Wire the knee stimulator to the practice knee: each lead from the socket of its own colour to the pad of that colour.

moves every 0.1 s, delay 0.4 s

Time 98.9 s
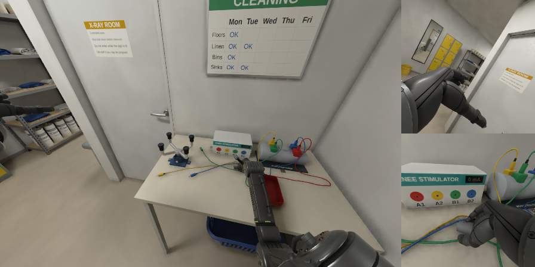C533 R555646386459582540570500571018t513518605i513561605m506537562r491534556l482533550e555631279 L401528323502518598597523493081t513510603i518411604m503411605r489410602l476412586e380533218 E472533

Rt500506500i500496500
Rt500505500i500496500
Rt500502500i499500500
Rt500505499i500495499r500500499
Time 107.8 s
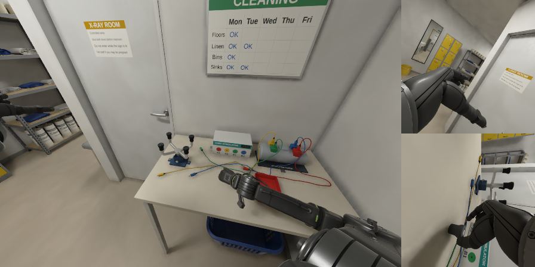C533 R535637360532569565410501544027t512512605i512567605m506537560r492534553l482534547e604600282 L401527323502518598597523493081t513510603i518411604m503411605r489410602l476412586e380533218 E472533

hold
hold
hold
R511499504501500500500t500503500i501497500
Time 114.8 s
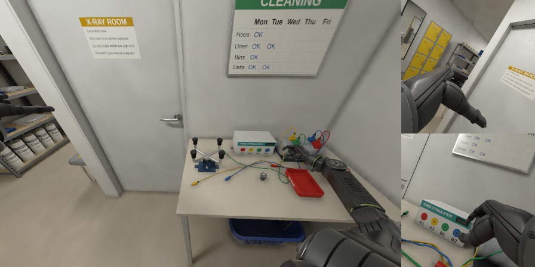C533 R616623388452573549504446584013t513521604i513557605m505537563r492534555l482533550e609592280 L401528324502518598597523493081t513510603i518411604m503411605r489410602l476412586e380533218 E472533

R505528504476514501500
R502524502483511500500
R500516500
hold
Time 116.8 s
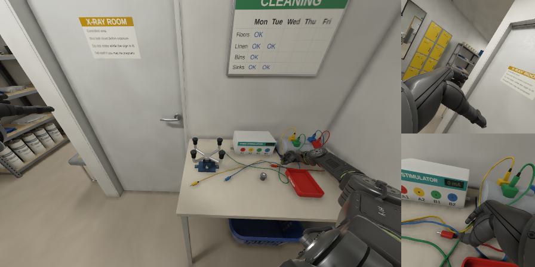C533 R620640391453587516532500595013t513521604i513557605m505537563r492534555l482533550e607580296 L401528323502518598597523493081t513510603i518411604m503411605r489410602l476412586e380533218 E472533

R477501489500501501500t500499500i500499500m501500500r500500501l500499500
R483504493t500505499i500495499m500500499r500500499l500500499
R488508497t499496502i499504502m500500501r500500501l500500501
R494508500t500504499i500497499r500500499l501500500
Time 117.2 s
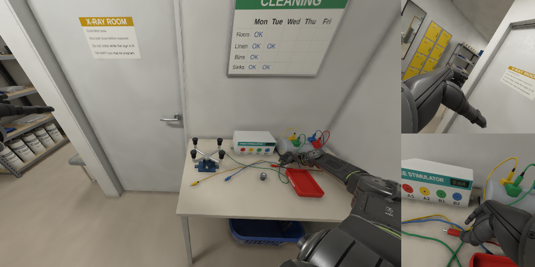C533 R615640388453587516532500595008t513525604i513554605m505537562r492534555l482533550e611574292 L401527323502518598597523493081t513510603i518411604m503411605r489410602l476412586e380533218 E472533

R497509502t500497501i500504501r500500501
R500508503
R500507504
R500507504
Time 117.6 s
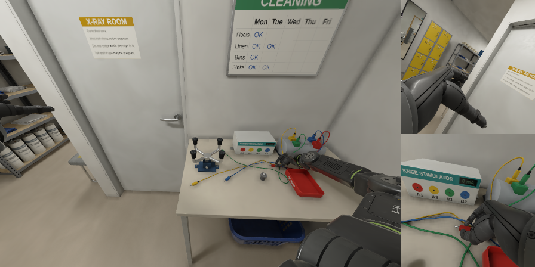C533 R610642387453587516533500594005t513527604i513552605m505536562r492534555l482533550e612573291 L401528323502518598597523493081t513510603i518411604m503411605r489410602l476412586e380533218 E472533

R500507504t500499500
R500507502
R499507501i499500500
R499507500
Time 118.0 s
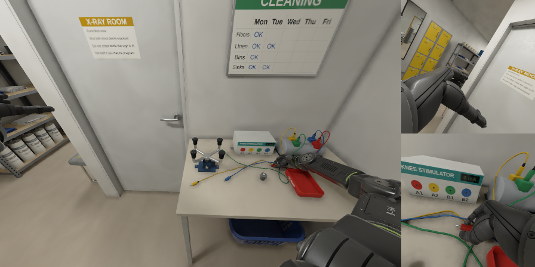C533 R609645388453586516533500595007t513525604i513554605m505537562r492534556l483533550e610577292 L401528323502518598597523493081t513510603i518411604m503411605r489410602l476412586e380533218 E472533

R499506499i499500500
R500503499
hold
R500501498t499500500
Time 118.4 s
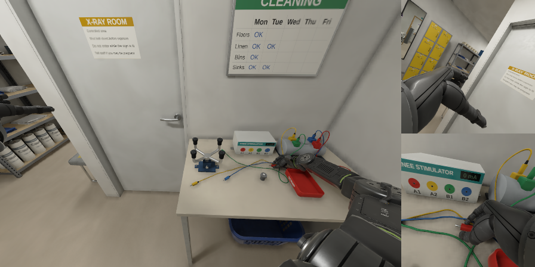C533 R610647389453586517533500595008t513525604i513555606m505537562r492534556l483533550e608581293 L401528323502518598597523493081t513510603i518411604m503411605r489410602l476412586e380533218 E472533

Rt499502500i500497500
Rt499504500i500495500
Ri500494500
Rt500505500i501494500
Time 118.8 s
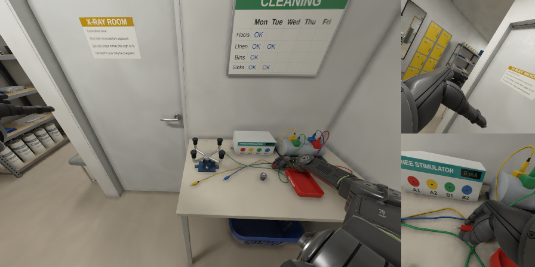C533 R610648389453586517533500595008t513524604i513554605m505537562r492534556l483533550e608581294 L401528324502518598597523493081t513510603i518411604m503411605r489410602l476412586e380533218 E472533

Rt500501500i501496499
Rt500509497i502489496m500500499r500500499
Rt501516494i503482493m500500497r500500497l500500498
Rt501521492i503478491
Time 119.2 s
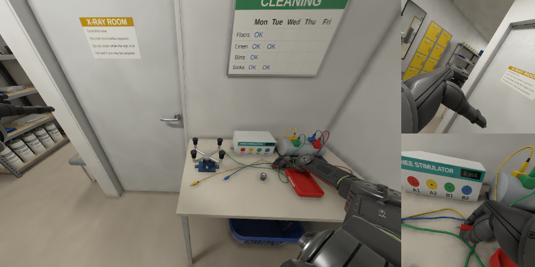C533 R610648390453586517533500595004t513527605i513551606m505537562r492534556l483533550e608581294 L401528324502518598597523493081t513510603i518411604m503411605r489410602l476412586e380533218 E472533

Ri503479491m500500497r500500497l500500498
Rm500500497l500500498
Rr500500498
Rm500500497r500500498l501501498
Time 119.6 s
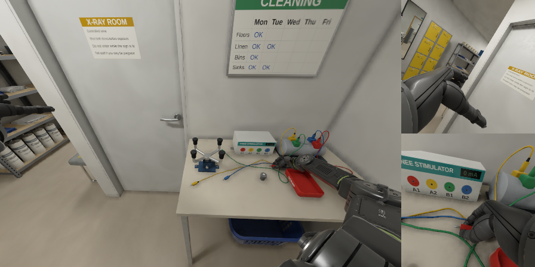C533 R610648389453586516533500595002t514528604i515548606m505537560r492533553l482533548e608581294 L401528324502518598597523493081t513510603i518411604m503411605r489410602l476412586e380533218 E472533

hold
Rm500500498r500500498l500500498
Rm500500498r500501498l500500498
R498500499
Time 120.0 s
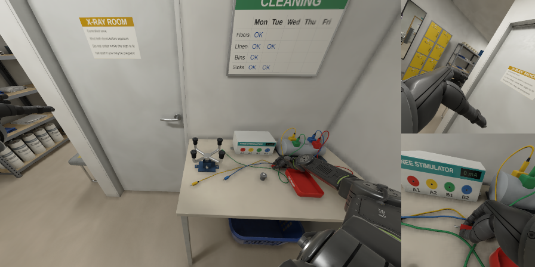C533 R610648389453587516533500595002t514528604i514548606m505537556r492533550l483533545e608581294 L401528324502518598597523493081t513510603i518411604m503411605r489410602l476412586e380533218 E472533

R489494500500501500500
R479487502499502501500m500501499r499501499l500501499
R467478504498507503500t501518494i502483493
R459470505497511505500t501512497i502488496m500501499
R455465506496515508500t501510497i502490497r500501499l500501500
R456461514495522515500t500512496i502488495
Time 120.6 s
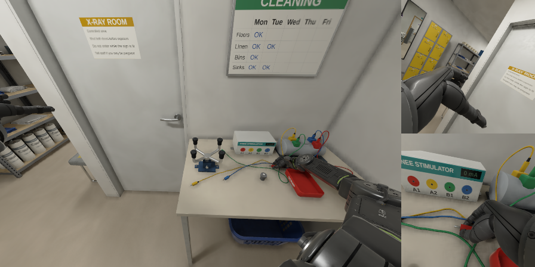C533 R608648389453587516533500594002t513528604i514548606m505537554r492534548l482534543e609579293 L401528324502518598597523493081t513510603i518411604m503411605r489410602l476412586e380533218 E472533

R461459523495528522500t500510497i501489496r500501499
R466462528494533527500
R469468526494535530500t501512496i502488496
R468478517491536529500t501514495i502486495
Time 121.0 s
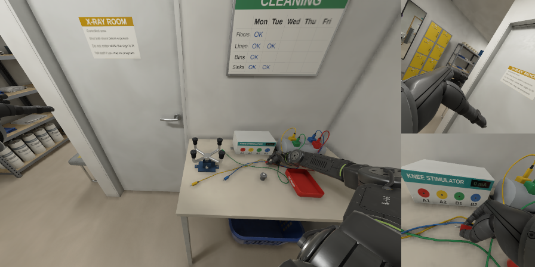C533 R596639392450585519543505590003t513528605i514549606m505538553r491535547l482535543e610565297 L400528323502518598597523493081t513510603i518411604m503411605r489410602l476412586e380533218 E472533

R465487507488537526500t501516495i503484494
R464497498483538519500t501518494i503482493
R466504495479538512500t502519493i504480492
R472512496475538506500t502520492i504479491
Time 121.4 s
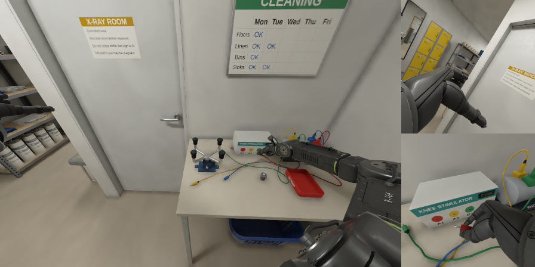C533 R585628400437571532566526571003t513528605i513549606m505538553r491536547l482535543e608569298 L401527323502518598597523493081t513510603i518411604m503411605r489410602l476412586e380533218 E472533

R478517500473537503500
R483522505474534502500e450528538
R487524509478531503500e450515539
R491523513484525504500e455505535
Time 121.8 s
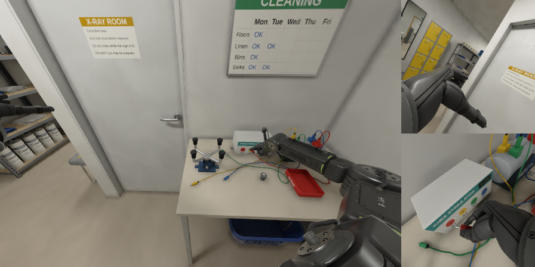C533 R575627401439565545579550534002t513528605i513549606m505538553r491536547l482535543e603577302 L401527323502518598597523493081t513510603i518411604m503411605r489410602l476412586e380533218 E472533

R495519513490519504500e463501527
R498512510e474500518
Re485500510
R500502501499502500500t502517494i503482493
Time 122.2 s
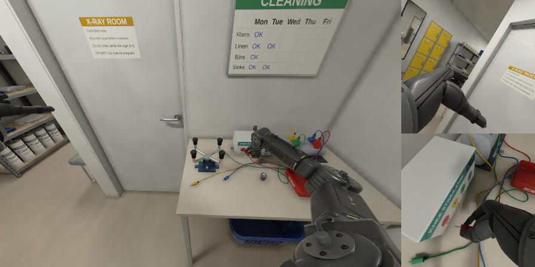C533 R570635403453575546582557491002t513529605i513549606m505538552r491536547l482535543e589585313 L401528323502518598597523493081t513510603i518411604m503411605r489410602l476412586e380533218 E472533

Rt501511496i502488495
Rt501509497i501489496
hold
Ri502490497
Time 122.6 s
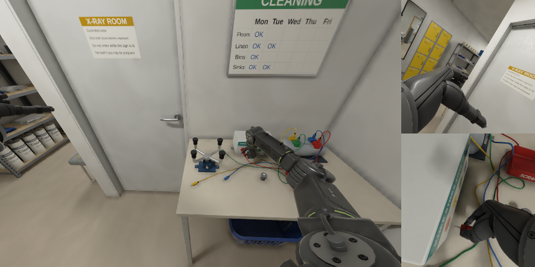C533 R570639406457577547578558477002t513529605i513549606m505538553r491536547l482535543e583584317 L401528323502518598597523493081t513510603i518411604m503411605r489410602l476412586e380533218 E472533

hold
hold
hold
hold
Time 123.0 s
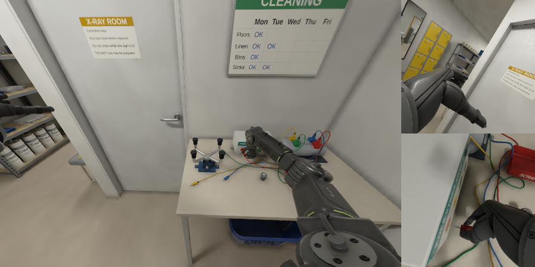C533 R570639406457577546578558476003t512528605i513549606m505538553r491536547l482535543e583584317 L401528323502518598597523493081t513510603i518411604m503411605r489410602l476412586e380533218 E472533

hold
R500498501500505500500
R500498504500508500500
R500498506500508500500
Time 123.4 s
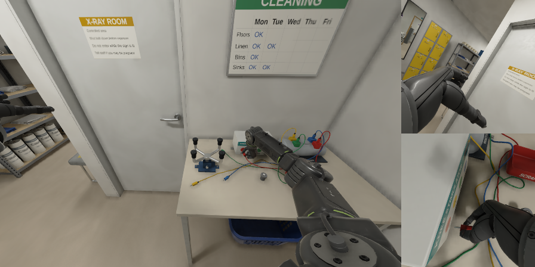C533 R570639406457577546578558476003t512528605i514549606m505538553r491536547l482535543e583584317 L401528323502518598597523493081t513510603i518411604m503411605r489410602l476412586e380533218 E472533

R500499507
R500499506
R500499504
R500498504
